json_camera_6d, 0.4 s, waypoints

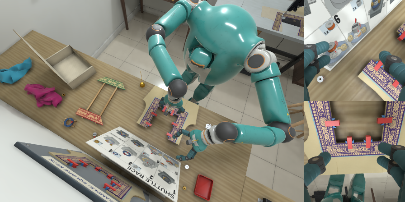R 102 41 742, 2 37 93, -88 -43 19, 71, tips 0 -45 146, 12 43 147, -12 43 147. L 123 215 648, -62 44 65, -21 -89 41, 75, tips 0 47 146, 12 -45 147, -12 -45 147. Base. Camera 858, 0 -41 -91
{"right": {"position": [0.102, 0.041, 0.742], "rotation": [-0.467, 0.823, -0.322, -0.884, -0.428, 0.188], "gripper": 0.071, "thumb": [0.000, -0.045, 0.146], "index": [0.012, 0.043, 0.147], "middle": [-0.012, 0.043, 0.147]}, "left": {"position": [0.123, 0.215, 0.648], "rotation": [-0.753, -0.116, -0.647, -0.211, -0.889, 0.405], "gripper": 0.075, "thumb": [0.000, 0.047, 0.146], "index": [0.012, -0.045, 0.147], "middle": [-0.012, -0.045, 0.147]}, "base": [0.000, 0.000, 0.000]}

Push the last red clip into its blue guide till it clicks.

{"right": {"position": [0.102, 0.036, 0.732], "rotation": [-0.467, 0.824, -0.320, -0.884, -0.428, 0.188], "gripper": 0.075, "thumb": [0.000, -0.047, 0.146], "index": [0.012, 0.045, 0.147], "middle": [-0.012, 0.045, 0.147]}, "left": {"position": [0.122, 0.215, 0.648], "rotation": [-0.754, -0.115, -0.646, -0.211, -0.889, 0.405], "gripper": 0.075, "thumb": [0.000, 0.047, 0.146], "index": [0.012, -0.046, 0.147], "middle": [-0.012, -0.045, 0.147]}, "base": [0.000, 0.000, 0.000]}
